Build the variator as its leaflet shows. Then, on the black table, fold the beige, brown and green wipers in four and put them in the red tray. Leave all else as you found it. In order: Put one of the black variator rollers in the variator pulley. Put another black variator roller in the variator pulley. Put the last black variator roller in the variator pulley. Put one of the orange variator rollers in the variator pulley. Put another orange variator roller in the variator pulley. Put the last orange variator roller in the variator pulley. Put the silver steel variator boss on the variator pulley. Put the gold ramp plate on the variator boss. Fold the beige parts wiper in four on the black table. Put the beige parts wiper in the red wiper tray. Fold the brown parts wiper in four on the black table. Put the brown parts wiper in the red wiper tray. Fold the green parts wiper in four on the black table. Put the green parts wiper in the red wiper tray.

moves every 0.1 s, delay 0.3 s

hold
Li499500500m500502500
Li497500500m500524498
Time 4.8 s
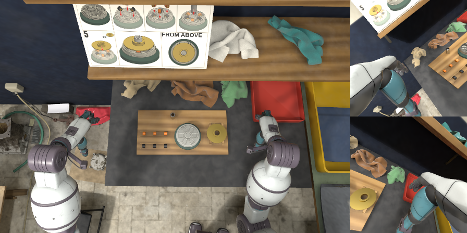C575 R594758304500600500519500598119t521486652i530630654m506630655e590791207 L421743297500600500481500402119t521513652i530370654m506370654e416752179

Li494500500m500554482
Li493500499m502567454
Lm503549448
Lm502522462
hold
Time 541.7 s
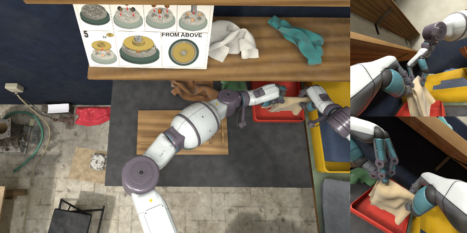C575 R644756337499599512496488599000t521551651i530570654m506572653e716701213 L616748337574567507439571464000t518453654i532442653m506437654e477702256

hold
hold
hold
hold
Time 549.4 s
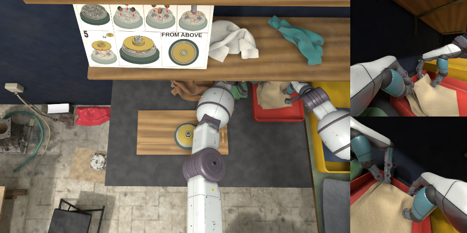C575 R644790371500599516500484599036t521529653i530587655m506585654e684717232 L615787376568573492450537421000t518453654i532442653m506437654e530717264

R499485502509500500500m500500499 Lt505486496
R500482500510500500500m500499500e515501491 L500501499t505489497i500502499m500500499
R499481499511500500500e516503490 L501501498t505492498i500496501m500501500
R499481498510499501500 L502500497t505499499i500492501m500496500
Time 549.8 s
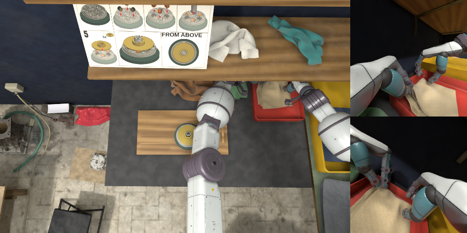C575 R643786374500597526500474597038t521529653i530587655m506588655e686718230 L615787376568573492450537421000t517453654i530440654m506436654e530717265

R498483496508498501500 L502500497t505496499i500491502m500499500
R498482490505497500500 L501499498t506499499i500490500m500496500
R495483481503495500500 L502499498t506496499i501489501m500500501
R494484472501494500500 L502499498t504500499i501487499m500497500
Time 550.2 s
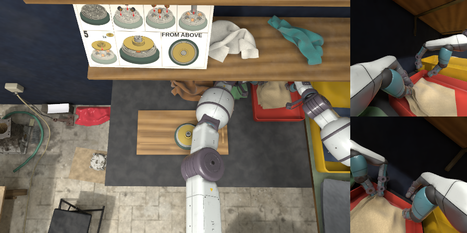C575 R643778374499592539499461592037t521529653i530587655m506587655e693719227 L616787375568573492450537421000t517454654i530438655m506434654e528716265

R492485465500494501500e529492480 L502498497t501505499i500491498m500494500
R491485463500494501500e529491479 L499499498t499510500i500495499m500491500
R491486463500494500500e527491480 L495500499501500500500t498511501i500498500m500491500
R491489465498493500500e523489483 L491500500i500499501
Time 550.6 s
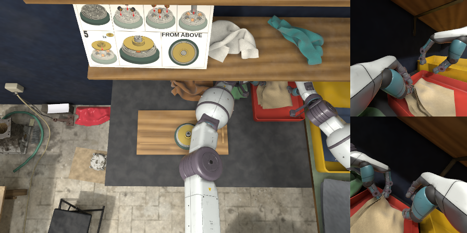C575 R641770364496590543492457590037t521529653i530587655m506587655e704719219 L617787375568573492450537421004t523452653i530424655m506431654e526715265

R491490468497492500500e520484486 L489498500501500500500t499503500m500498500
R490489469495491500500 L488496501501501500500t500504500i500497500m500496500
R490491469495491499500 L488497500502501500500m500496500
R490491469495491499500 L490494500503501500500
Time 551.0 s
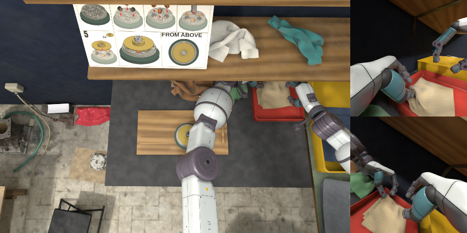C575 R637765351493590543486457589037t521529653i530587655m506587655e712716213 L614786374568573492450538422020t521462653i530421655m506422654e524714265

R490493470495491499500 L491490500504501501500
R491492475495493500500 L492487500504501501500
R494496481496495500500e507484496 L490485499505501502500t500502500i500499500m500499500
R496498488497496500500e504488498 L490484498505502502500t500504500i500496500m500496500
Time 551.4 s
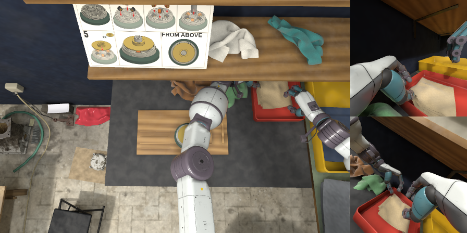C575 R633762339490592537474462589037t521529653i530587655m506587655e718710208 L610784374567574494449540424026t521465653i530419655m506418654e519713265

R497500494 L488484498506502502500
R499499498 L487484494507502502500
R500500499 L484484489508501503500
L482482482509501503500
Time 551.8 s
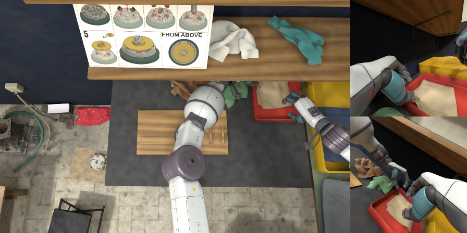C575 R631760331488594532468465588037t521529653i530587655m506587655e722704206 L606778374565576498447544427031t521468653i530416655m506416654e512708265

L480481479509502503500
L483484481507502502500
L487489485505502501500
L493494491503501501500
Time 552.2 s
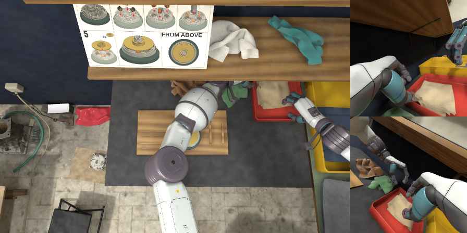C575 R631760331488594532468466588037t521529653i530587655m506587655e722704206 L600772369562578507444550434034t521469653i530415655m506414654e498702263

L496497496
L499498498500501500500
hold
hold
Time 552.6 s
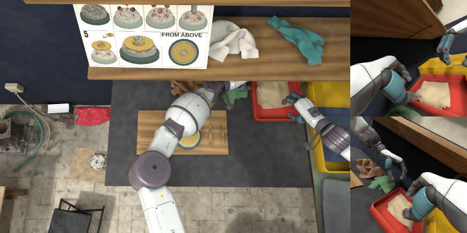C575 R630760331488594532468466588037t521529653i530587655m506587655e722704206 L595768364560579511442553438034t521469653i530415655m506414654e485699260

hold
R494502501500498500500t500497500i500503500m500503500 L492499498501499501500t500503500i500497500m500497500
R488504501500496500500t500495500i500505500m500505500 L483498495501497503500t500505500i500495500m500495500
R480506502500494500500 L471496492502495504500t500505500
R476507503500493500500 L464495489502494505500
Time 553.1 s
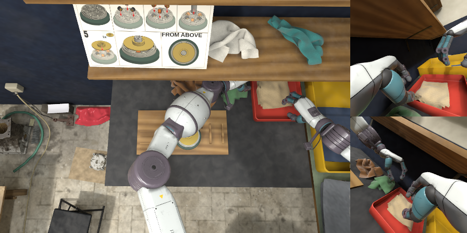C575 R630760331488594532468466588037t521529653i530587655m506587655e722704206 L595767364561579511442553439034t521469653i530415655m506414654e484698259

R473508503500492500500 L460496488502493505500
R473508504500492500500e486495516 L461495490502493506500
R473508505500492500500 L463498491502494506500
R474508505500492500500 L465497492503494506500
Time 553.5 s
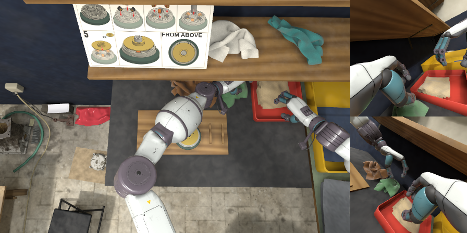C575 R622763332485594530460466585047t521525653i530592655m506592655e719704209 L582766360555582517443551436044t521474653i530410655m506409654e474695255

R475507505500492500500 L466499493502494506500
R474507505500492500500 L467498494502493506500t500501500i500499500m500499500
R474507505500493500500t500497500i500502500m500503500e482491516 L468499496500490505500t500504500i500496500m500496500
R474508505499493500500e480489518 L470501496498486505500
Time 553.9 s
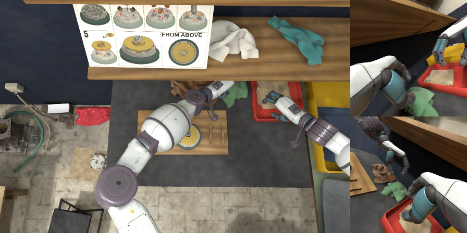C575 R612766334482594529451466580047t521524653i530592655m506592655e713702215 L567765357546585525445550433044t521474653i530410655m506409654e461690248

R475506507499493499500i500502500 L471500498497484505500
R475507508499493499500 L472502497496483505500
R475505509499493499500 L472502499496483505500
R475507509498493499500 L473503498496482505500
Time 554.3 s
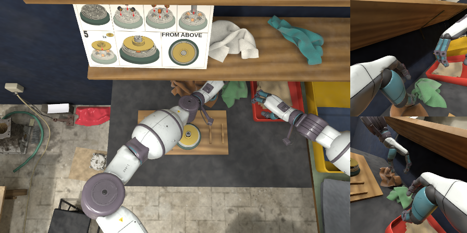C575 R601769336479594526443467575051t521522653i530593655m506594655e705699222 L554765355536588531453546424051t521477653i530406655m506406654e453686242

R475506509498493498500 L474504499497482505500
R476507510499494498500e475507514 L474505499497482505500
R476506510499494499500e476512512 L475505501496483505500
R476507510499493499500e475517511 L475505501496483505500
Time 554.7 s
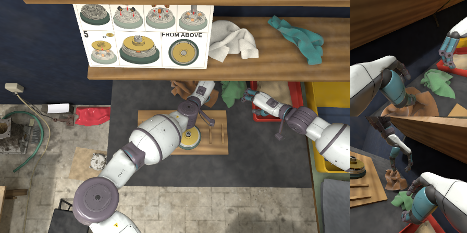C575 R591771339479595522435469569052t521522653i530594655m506595655e696696229 L542766355522592533471539413052t521478653i530406655m506405654e450680239

R476508510499493499500 L477507501496483505500e502503502
R477507511499494499500 L477507503497482505500e501512502
R477507510499494499500 L476508504496482504500
R477508509499494498500 L476508505496483503500
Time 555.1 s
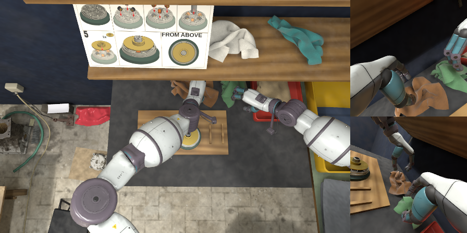C575 R580774343479596518427473563052t521522653i530594655m506595655e683703236 L530769355507594532493533406052t521478653i530406655m506405654e449679238

R477508509499495498500 L477509506495484502500
R478509509499495498500 L477511507495484500500
R479510509499496497500 L477513508494484499500e511501509
R479511509498496497500 L477515509494484499500e513500510
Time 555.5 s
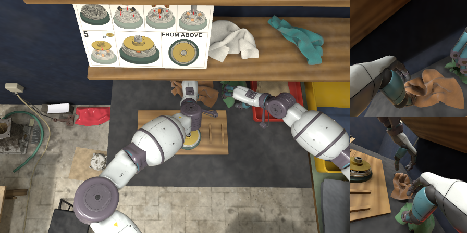C575 R572777347479597514422475557052t521522653i530594655m506595655e674709238 L521771356498596528512528405052t521478653i530406655m506405654e450681239

R478509510499496497500 L478516509495485499500
R480510509499496497500 L479518509495485499500
R483509507499497498500 L483516507496487499500
R488507506499498498500 L488511507497490500500
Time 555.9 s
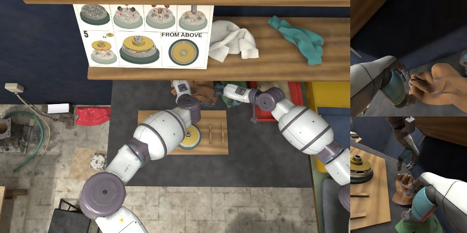C575 R563781350482598510418479553052t521522653i530594655m506595655e661713242 L511777359494598519533520408052t521478653i530406655m506405654e454682242

R494504504 L492506504498494500500
R496501502500499499500 L496503503499497500500
R499500500
hold
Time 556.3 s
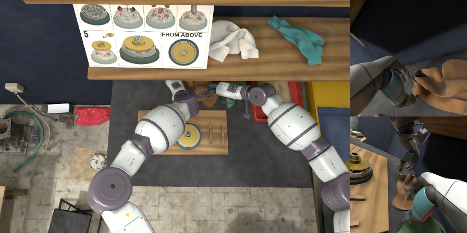C575 R557785353484598508415482550052t521522653i530594655m506595655e648716243 L505783361493599513548514414052t521478653i530406655m506405654e458685246

hold
hold
R500502501502501503500t501503500i500498500m500499500 L500503500499498499500t500495500i499504500m500503500
R501504502504502506500t501506499i500496499m500497499e513509496 L500507500497496498500t500494500i499505500m500505500
